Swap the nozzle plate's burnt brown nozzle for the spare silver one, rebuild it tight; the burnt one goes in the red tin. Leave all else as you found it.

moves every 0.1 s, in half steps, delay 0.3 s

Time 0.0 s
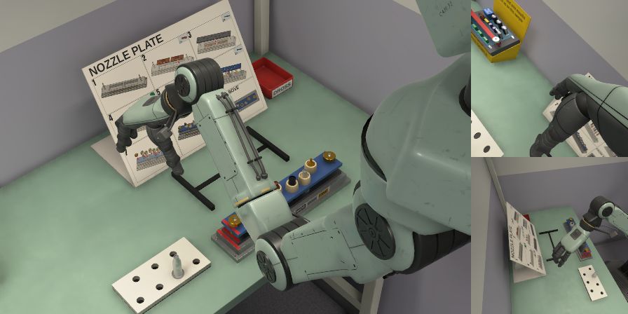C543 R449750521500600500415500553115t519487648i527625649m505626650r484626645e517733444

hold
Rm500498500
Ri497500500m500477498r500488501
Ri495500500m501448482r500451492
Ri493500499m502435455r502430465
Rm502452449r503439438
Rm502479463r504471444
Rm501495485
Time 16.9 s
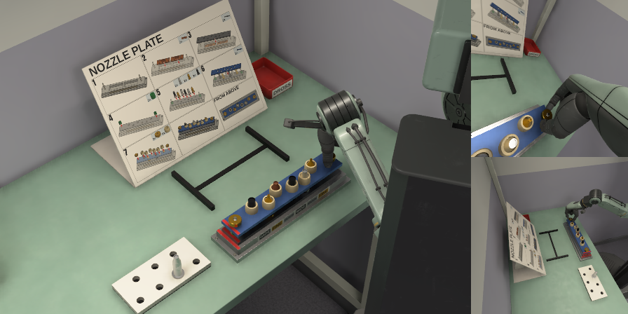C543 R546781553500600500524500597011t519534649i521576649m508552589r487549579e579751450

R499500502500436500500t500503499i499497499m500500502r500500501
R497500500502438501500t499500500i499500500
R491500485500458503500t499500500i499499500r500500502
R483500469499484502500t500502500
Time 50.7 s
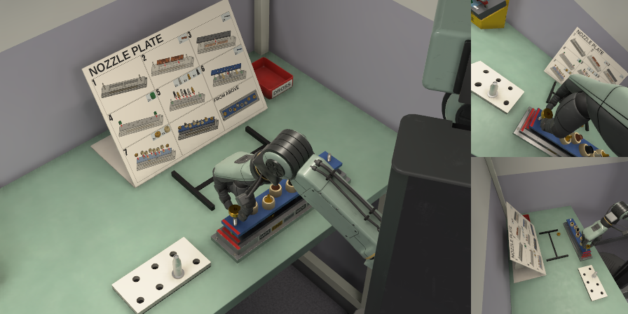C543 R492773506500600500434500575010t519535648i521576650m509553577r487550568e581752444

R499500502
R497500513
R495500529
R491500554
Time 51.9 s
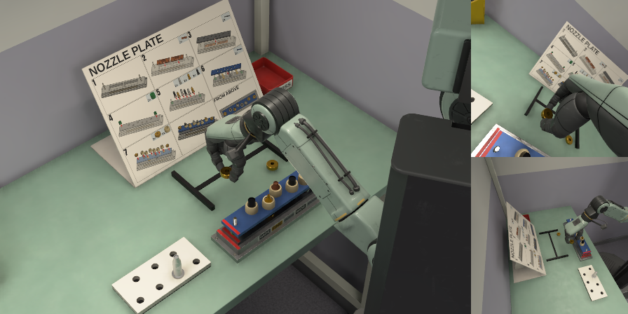C543 R488771533500600499434501575011t519535648i521576650m509554576r486551567e567750457

R498552509
R500568503
R501576498
R501568498
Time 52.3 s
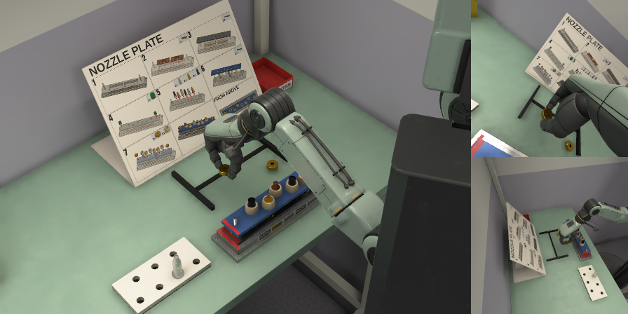C543 R487777539500600499434501575011t519535648i521576650m509554576r486551567e565749461

R501554498
R501536498
R501522498t500509498i501491498
R500510500t500503499i500497499
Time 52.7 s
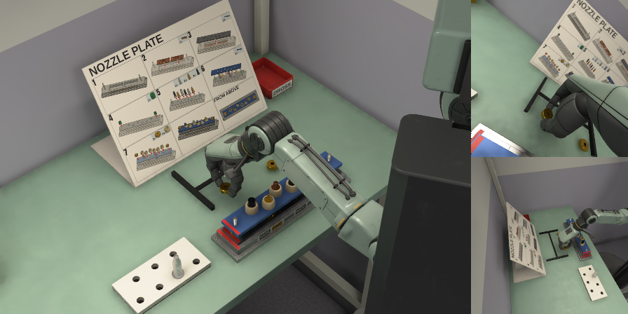C543 R487793539500600499434501575011t519535648i521576650m509554576r486551567e568750458

Rt500499500i500501500
hold
Rt501499500i500501500
Ri500501500
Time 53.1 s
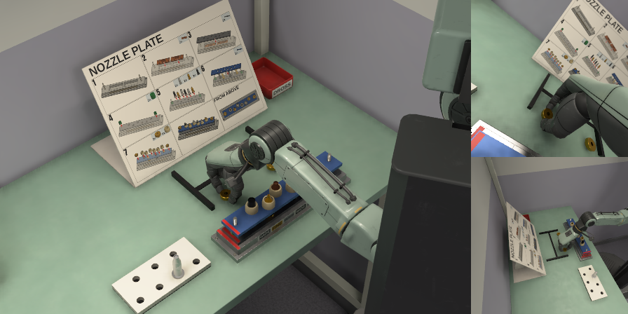C543 R487797539500600500434500575012t519534648i521577650m509554576r486551567e569750457

R501500498t500497500i499503500
Rt500493500i499508500m500499504r500499503
Rt500494500i499508500m500499508r500497507
Rm500498509r500497508
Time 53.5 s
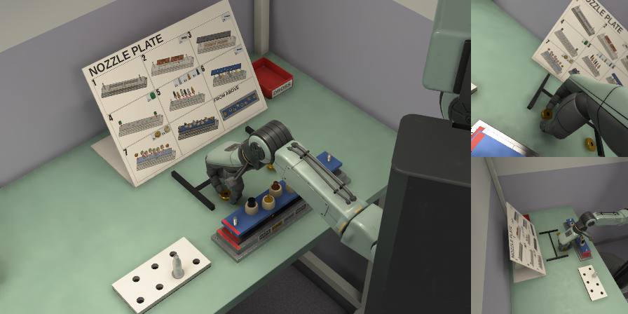C543 R487797539500600500434500575014t519533649i521578650m509554576r486551567e569750457

Ri500501500m499500507r500498508
Rm499500506r500500505
Rm500500503r500500504
Rm500500503
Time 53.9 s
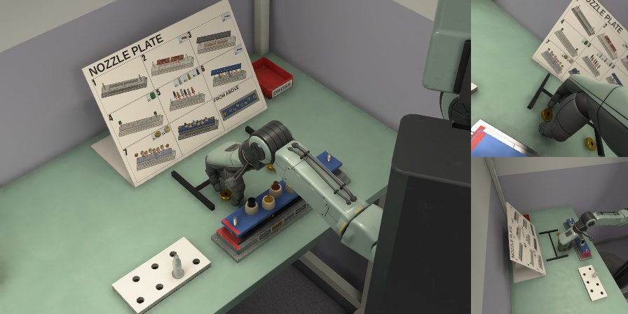C543 R487797539500600500434500575023t519527648i519587650m509552584r487548575e569750457

Rr500500501
Rm500501501
hold
R500498500
R500492500
R500484500
R500476500
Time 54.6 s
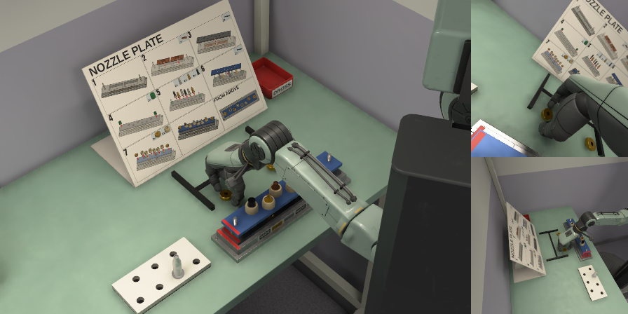C543 R487797539500600500434500575024t519527648i520586650m508552589r487548580e569750457

R500472500
R500460500
R500446500
R499432502
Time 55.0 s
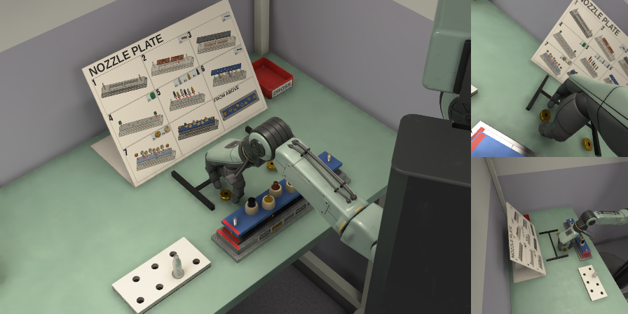C543 R487794539500600500434500575024t519527648i520586650m508552589r487548580e569750457

R499426502
R503434500
R507446498
R512454497
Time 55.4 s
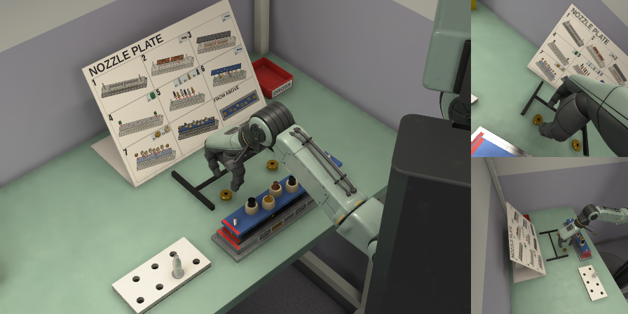C543 R487783539499600500434500575024t519527648i520586650m508552589r487548580e567749459

R519460495
R526470493
R533478490
R541484486
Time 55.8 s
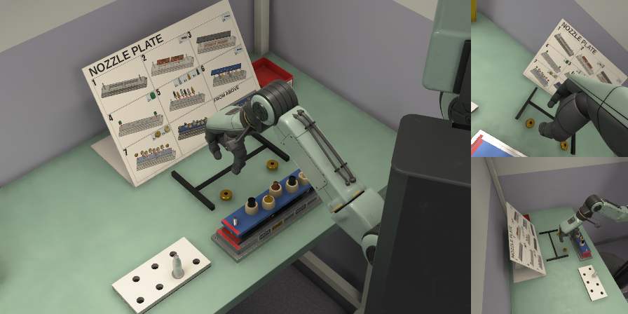C543 R488770539500600500434500575024t519527648i520586650m508552589r487548580e565749461

R551490484
R563498481
R573500478
R573504478
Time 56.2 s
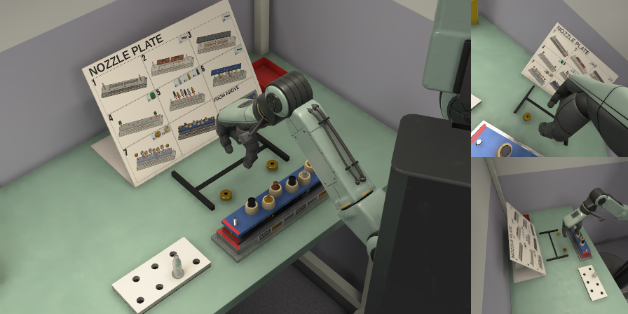C543 R495765536499600500434500575024t519527648i520586650m508552589r487548580e568749460

R563510481
R547516486
R533522490
R521524493
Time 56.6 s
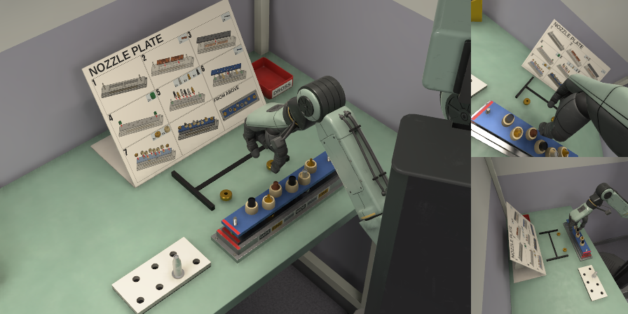C543 R510764532499600500434500575024t519527648i520586650m508552589r487548580e576751452

R510520497
R503510500
hold
hold
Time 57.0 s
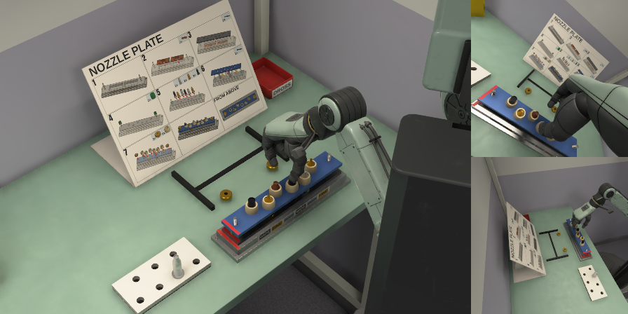C543 R518769529499600500434500575024t519527648i520586650m508552589r487548580e581752445

R500500500t500499500i500502500m500500501
Rt500491502i501511502m499501512
Rt500477502i503524502m498515539
Rt500467500i507532500m497548556
Rt501470497i506525498m500569545
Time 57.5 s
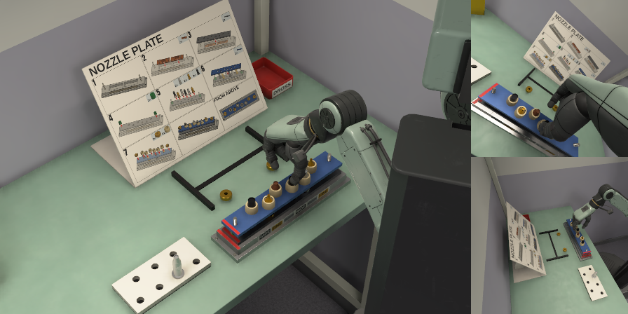C543 R519770529500600500434500575024t519527648i520586650m508552589r487548580e581752444

Ri508516497m502551521
Rm503530503
Rt500497499m501512500
hold
